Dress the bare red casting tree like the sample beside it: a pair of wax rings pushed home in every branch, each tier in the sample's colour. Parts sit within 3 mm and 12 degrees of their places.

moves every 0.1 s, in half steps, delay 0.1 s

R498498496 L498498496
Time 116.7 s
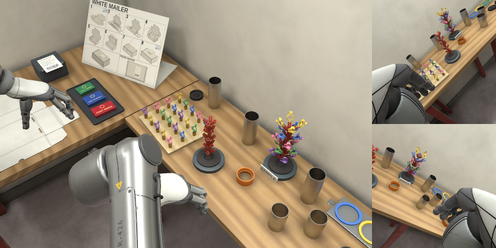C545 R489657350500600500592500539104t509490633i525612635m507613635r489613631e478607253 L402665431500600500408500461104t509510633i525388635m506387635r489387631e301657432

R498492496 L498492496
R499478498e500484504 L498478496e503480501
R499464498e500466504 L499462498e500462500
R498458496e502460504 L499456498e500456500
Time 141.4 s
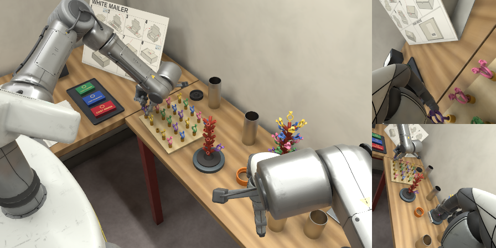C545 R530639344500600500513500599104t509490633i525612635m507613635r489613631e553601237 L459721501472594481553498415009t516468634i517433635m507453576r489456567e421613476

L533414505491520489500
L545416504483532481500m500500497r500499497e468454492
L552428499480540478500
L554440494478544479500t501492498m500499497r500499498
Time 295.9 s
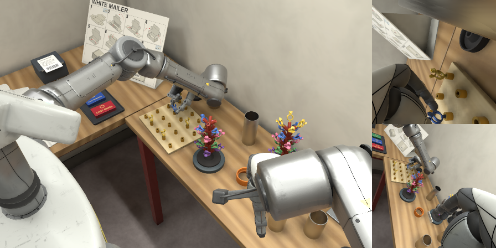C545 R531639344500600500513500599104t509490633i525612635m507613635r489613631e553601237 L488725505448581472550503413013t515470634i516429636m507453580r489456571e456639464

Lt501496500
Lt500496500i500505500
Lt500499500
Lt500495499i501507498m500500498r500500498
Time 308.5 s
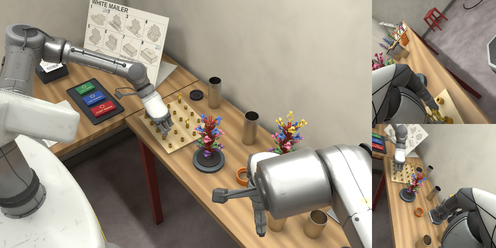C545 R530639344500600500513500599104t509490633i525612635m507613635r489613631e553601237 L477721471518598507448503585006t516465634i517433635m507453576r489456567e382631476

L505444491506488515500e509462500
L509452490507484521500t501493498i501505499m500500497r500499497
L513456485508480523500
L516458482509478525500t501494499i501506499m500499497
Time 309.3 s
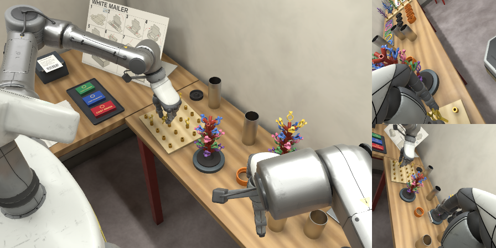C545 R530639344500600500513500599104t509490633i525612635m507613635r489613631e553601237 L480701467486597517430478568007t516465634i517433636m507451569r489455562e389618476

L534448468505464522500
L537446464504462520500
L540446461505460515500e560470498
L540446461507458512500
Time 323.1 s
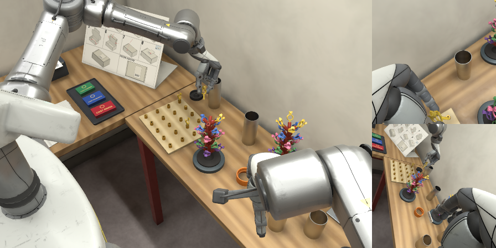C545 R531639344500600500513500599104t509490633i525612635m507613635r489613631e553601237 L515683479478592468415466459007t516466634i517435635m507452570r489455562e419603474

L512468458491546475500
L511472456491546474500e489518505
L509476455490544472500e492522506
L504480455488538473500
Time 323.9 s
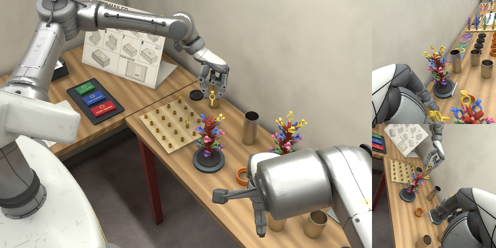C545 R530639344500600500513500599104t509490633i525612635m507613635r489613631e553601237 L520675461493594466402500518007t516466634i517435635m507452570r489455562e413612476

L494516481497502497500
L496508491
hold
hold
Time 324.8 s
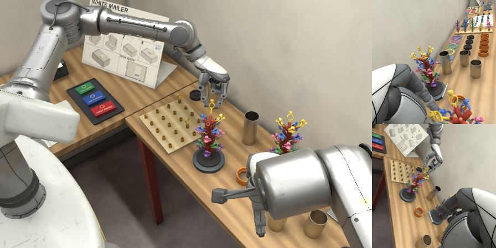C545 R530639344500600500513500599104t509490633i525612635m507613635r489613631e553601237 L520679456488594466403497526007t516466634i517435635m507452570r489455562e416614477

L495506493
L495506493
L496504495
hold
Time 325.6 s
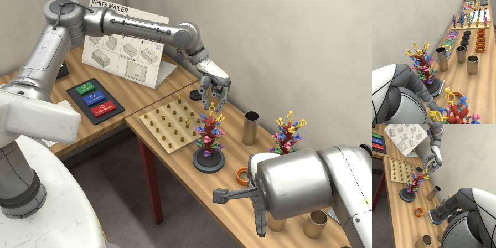C545 R531639344500600500513500599104t509490633i525612635m507613635r489613631e553601237 L519680455486594468404495527007t516466634i517435635m507452570r489455562e417615476

L497508493494500501500
L498506495494500501500
Le508498499
L497500497
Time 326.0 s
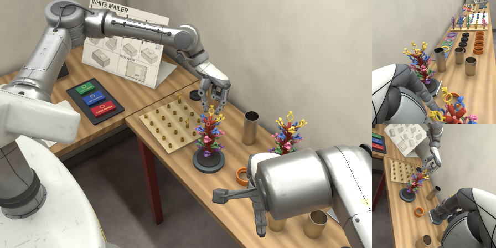C545 R531639344500600500513500599104t509490633i525612635m507613635r489613631e553601237 L519682454485592464404495527007t516466634i517435635m507452570r489455562e417616477

hold
hold
hold
hold
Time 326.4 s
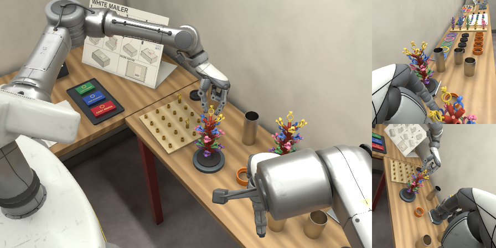C545 R530639344500600500513500599104t509490633i525612635m507613635r489613631e553601237 L519682453485592463404495527007t516466634i517435635m507452570r489455562e417615477

Lt500496499i500503499
Lt500499500i500501500
Lt500501500i500499500
hold
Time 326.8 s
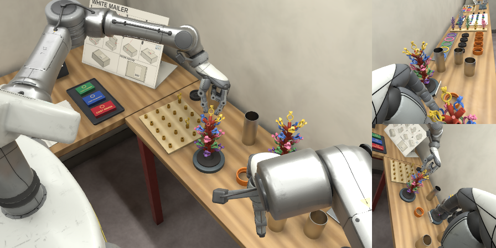C545 R531639344500600500513500599104t509490633i525612635m507613635r489613631e553601237 L519682454485592463404495527008t516467634i517434635m507452570r489455562e418615477

Lt500501500i500499500
Lt500501500i500499500
Lt500502500i500498500
hold
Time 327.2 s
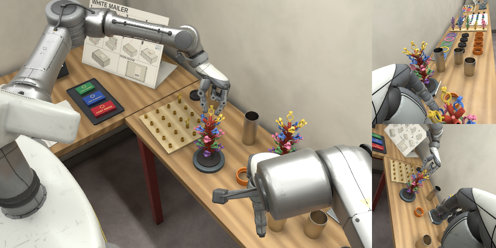C545 R531639344500600500513500599104t509490633i525612635m507613635r489613631e553601237 L519682453485592463404495527010t515468634i517433635m507452570r489455562e418615477

Lt500501500i500498500m500500502r500501504
Li499498500m500499504r500501506
L500492504m500501504r500501506
L502480514m499500503r500501504
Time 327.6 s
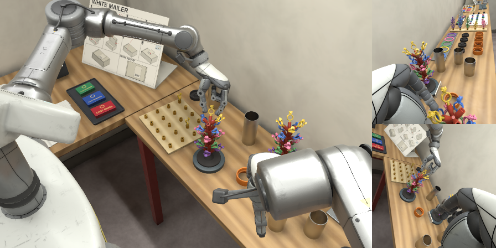C545 R531639344500600500513500599104t509490633i525612635m507613635r489613631e553601237 L519682453485592463404495527013t515470634i517430635m507452572r489456566e418615477

L504470524503504497500m499500502r500501503
L503466531508510492500m500500502
L496480535515518485500m500500502
L483506536524526474500m500500502
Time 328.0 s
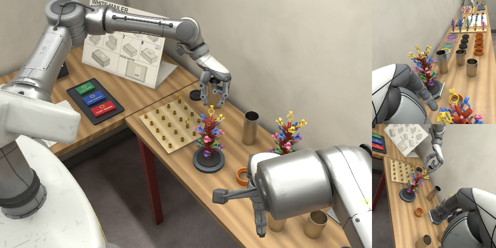C545 R531639344500600500513500599104t509490633i525612635m507613635r489613631e553601237 L520677458486593466405497530013t515470634i516429636m507453575r489457571e418615476

L473532538528532470500m500500502
L464548542529532472500m500500502
L460558544527530473500m500500502
L458564543526530474500m500500502e460536504
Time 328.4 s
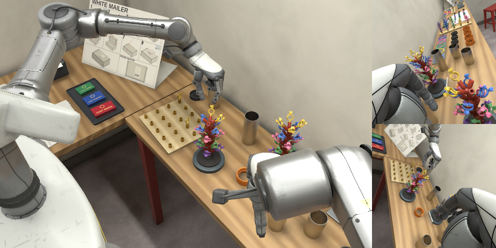C545 R530639344500600500513500599104t509490633i525612635m507613635r489613631e553601237 L516683468500599486414507551013t515470634i516429636m507453578r489457571e410619478

L456568539526528474500m500500502e460532502
L457564536526526474500e457538501
L456560534524526474500e458538499
L457558532524524474500e457538497
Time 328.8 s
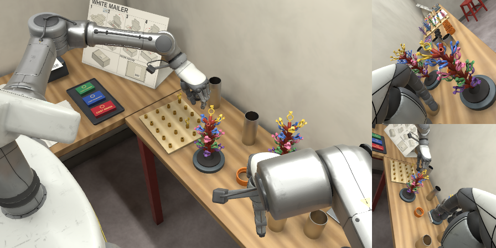C545 R531639344500600500513500599104t509490633i525612635m507613635r489613631e553601237 L508697478519598503429511569013t515470634i516429636m507453580r489457571e400627478

L462550528524524474500
L465540520522522475500
L472534510518518477500
L479530503515516480500
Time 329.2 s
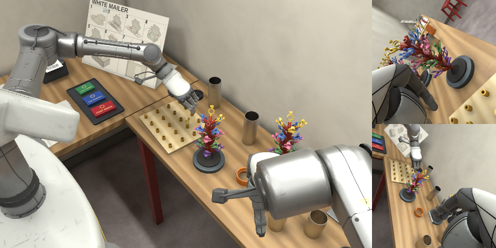C545 R530639344500600500513500599104t509490633i525612635m507613635r489613631e553601237 L500708484539591514444511582013t515470634i516429636m507453580r489457571e390634477

L488528499511510486500
L497528497
L498520496502502499500
L499508498
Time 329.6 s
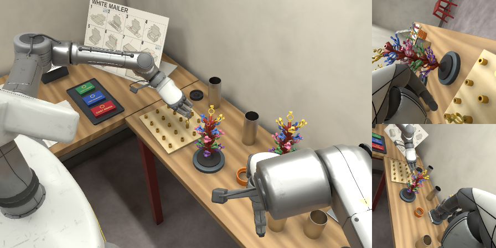C545 R530639344500600500513500599104t509490633i525612635m507613635r489613631e553601237 L498715485549585518452509587013t515470634i516429636m507453580r489457571e386640476

hold
hold
L498520496
L499542498e518524501
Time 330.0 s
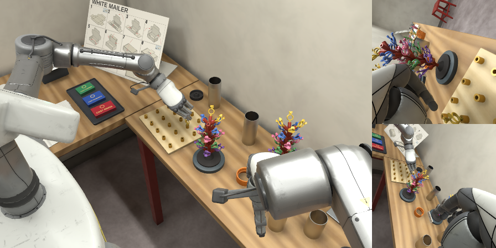C545 R530639344500600500513500599104t509490633i525612635m507613635r489613631e553601237 L498716485549585518452509588013t515470634i516429636m507453580r489457571e387641476

L499544498
L500530500
L498516496
hold
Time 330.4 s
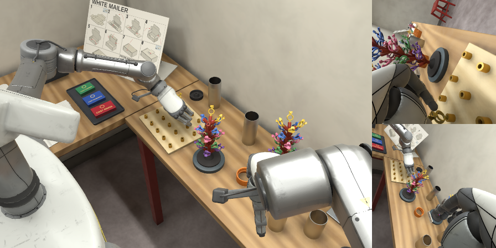C545 R531639344500600500513500599104t509490633i525612635m507613635r489613631e553601237 L498724485549585518452509587013t515470634i516429636m507453580r489457571e389645476

hold
hold
Lt500498500i500502500
Lt501495500i501505500
Li501506500
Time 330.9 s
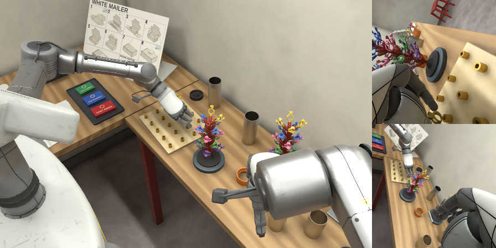C545 R530639344500600500513500599104t509490633i525612635m507613635r489613631e553601237 L498725485549585518452509587012t515470634i516430636m507453580r489457571e389645476

Lt501496500i501506500
Lt500498499i500503499
Lt501493498i501507498m500500498r500499498
L500496500t501492498m500500496r500500497
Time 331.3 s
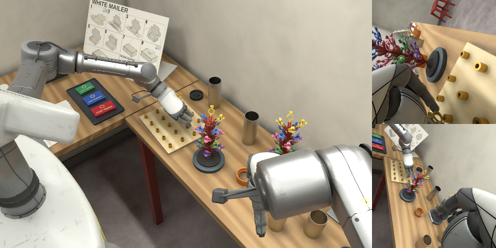C545 R530639344500600500513500599104t509490633i525612635m507613635r489613631e553601237 L498725485549585518452509587008t516467635i517433636m507453580r489457571e389645476

L500484500t501492498i501507498r500500497
L499470498t501492498m500500497r500500497
L496460491502508495500t501493498m500500497r500500497
L497454484505516487500t501493498m500500497r500499497
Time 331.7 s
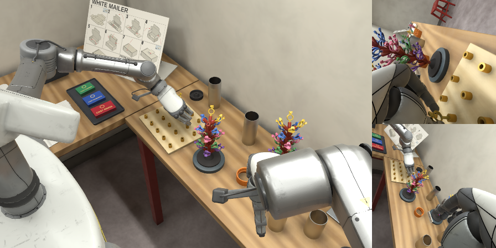C545 R530639344500600500513500599104t509490633i525612635m507613635r489613631e553601237 L498722485549585518452509587006t516466634i517434636m507453576r489457567e388644476

L496448471507524477500m500500497r500499497
L495440454507530471500t501493499m500500497e473502494
L497432443508534468500t501493499m500500497r500499498e473498494
L500428439506534469500e481500495
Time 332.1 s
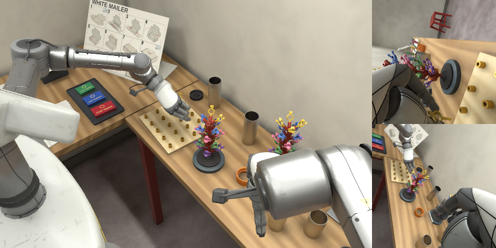C545 R530639344500600500513500599104t509490633i525612635m507613635r489613631e553601237 L498711478564576513469510594007t516466634i517434636m507453572r489456563e382643475

L500424435504534470500
L502422434504536470500
L503422433502536469500
L504424435500536470500e504548494
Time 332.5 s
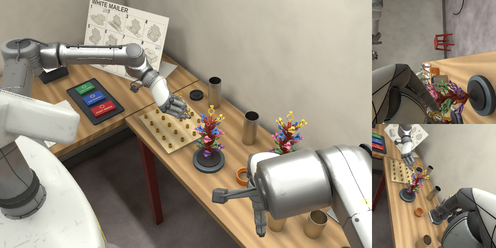C545 R530639344500600500513500599104t509490633i525612635m507613635r489613631e553601237 L499694464581559498496509599007t516466635i517434636m507453570r489455562e378642474

L506430443498536470500e514572492
L509444457499534472500e529582492
L515468474499528477500e540580491
L519490489496522482500e546570491
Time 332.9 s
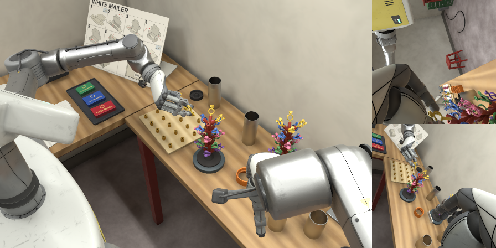C545 R530639344500600500513500599104t509490633i525612635m507613635r489613631e553601237 L500679452588541476523507597007t516466635i517434636m507453570r489455562e379654472

L519504494e539548494
L516512493498504496500e527526497
L508508494e514512498
hold
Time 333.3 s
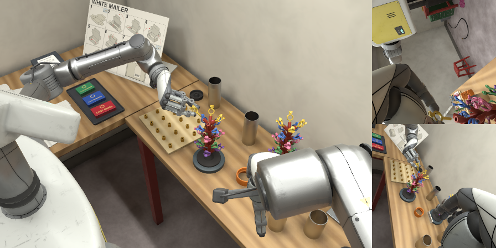C545 R531639344500600500513500599104t509490633i525612635m507613635r489613631e553601237 L505679450588533466533506594007t516466635i517434636m507453570r489455562e387664471

hold
hold
L503502497496500502500
L505506498490500502500e515526494
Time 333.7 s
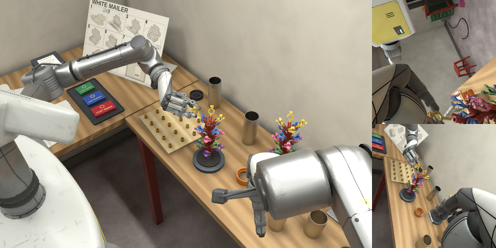C545 R530639344500600500513500599104t509490633i525612635m507613635r489613631e553601237 L505679450588533466533506594007t516466635i517434636m507453570r489455562e387665471

L507508497e518534490
L507508497e516528491
Le511516495
hold
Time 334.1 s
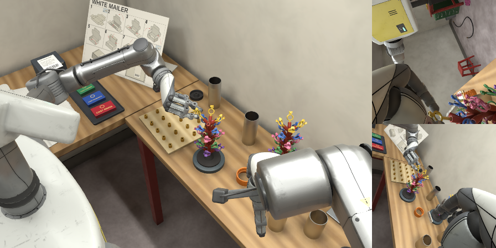C545 R530639344500600500513500599104t509490633i525612635m507613635r489613631e553601237 L507681449588532465534511594007t516466635i517434636m507453570r489455562e390670469

L499498498
hold
L499500498
L501504497499500498500
L503510497498500495500
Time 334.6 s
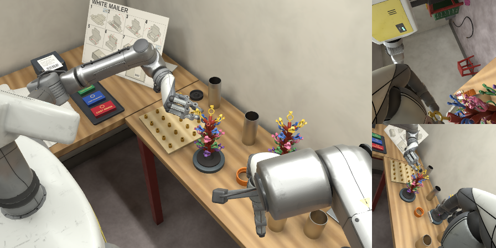C545 R530639344500600500513500599104t509490633i525612635m507613635r489613631e553601237 L507681449588532465533511594007t516466635i517434636m507453570r489455562e390671469

L505510498499500494500
L504508498499498494500
hold
L499500498499500498500
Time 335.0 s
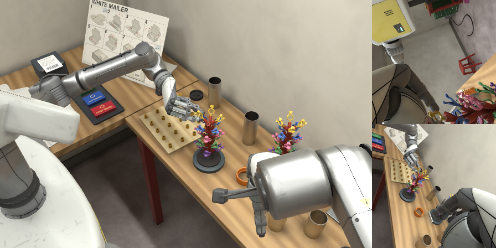C545 R530639344500600500513500599104t509490633i525612635m507613635r489613631e553601237 L508683449589529465533511594007t516466635i517434636m507453570r489455562e390674468

hold
hold
Lt501494498i501505498
Lt500498500i500502500
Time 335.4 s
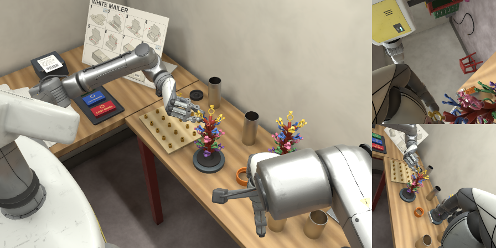C545 R530639344500600500513500599104t509490633i525612635m507613635r489613631e553601237 L508683449589528465534511594007t516466635i517434636m507453570r489455562e391674468

Lt500501500i500500501
Li500499500
Lt500501500
Lt500501500i500499499
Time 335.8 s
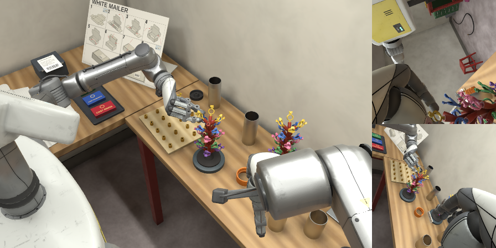C545 R530639344500600500513500599104t509490633i525612635m507613635r489613631e553601237 L508684449589528465534511594009t516467635i517432636m507453570r489455562e390674468

Lt500503500i500497500
hold
Lm500500502r500501503
Li499500500m500499504r500501505
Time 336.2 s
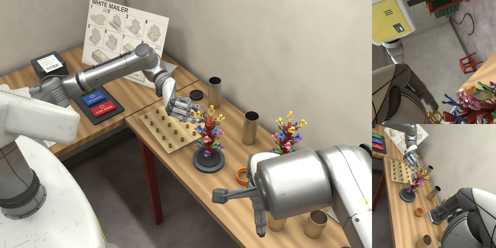C545 R530639344500600500513500599104t509490633i525612635m507613635r489613631e553601237 L508684449589528465533511594013t515470635i517429636m507453570r489455562e391674468

L497496497m500500504r500501506
L487486501r500501505
L476476506m499500502r500501504e484496498
L466470513502494505500m499500502e470496496
